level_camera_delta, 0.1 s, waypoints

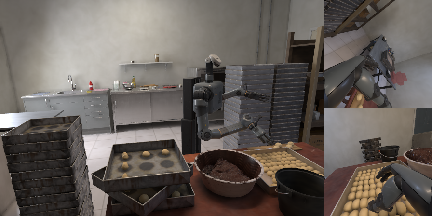R 743 575 1282, 67 69 -28, -30 -9 -95, 68, tips 16 5 123, 27 89 125, 6 89 124, -13 41 67. L 908 337 1728, 43 -2 -90, -84 -37 -40, 96, tips 17 13 122, 29 -106 123, 6 -107 125, -18 -107 121. Base. Camera 722, -1 23 97, 100 4 0

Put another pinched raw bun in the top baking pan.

R530520540500499500500t500500500i500500500m500500500r500500500 L500500500 B500500500
